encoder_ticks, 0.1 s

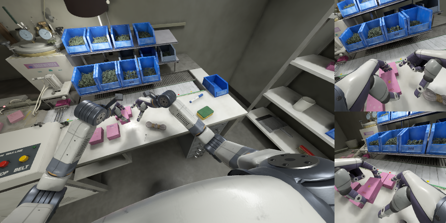R joints 29 15 -29 99 47 -63 40, 569 19 843, -13 71 -69, 98 17 0, 65, tips 15 -8 124, 15 101 125, 6 44 75, -10 40 66, -21 39 59. L joints 34 24 -36 116 23 -88 63, 556 78 862, 7 -37 -93, -98 -17 0, 67, tips 14 -6 125, 24 -88 125, 6 -89 125, -10 -43 56, -22 -42 51. Torso joints 623. Base. Camera 124 -24 1331, 62 -20 -76, -31 -95 0
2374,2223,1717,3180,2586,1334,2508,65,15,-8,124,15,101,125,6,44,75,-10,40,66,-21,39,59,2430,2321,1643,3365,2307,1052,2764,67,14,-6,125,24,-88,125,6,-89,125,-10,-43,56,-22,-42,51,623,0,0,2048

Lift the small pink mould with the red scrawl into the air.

2371,2217,1714,3187,2571,1332,2521,65,15,-8,125,15,101,125,6,43,74,-10,40,66,-21,40,59,2431,2322,1644,3364,2309,1052,2763,52,19,-55,112,22,-60,121,5,-65,120,-10,-44,56,-22,-42,51,623,0,0,2048
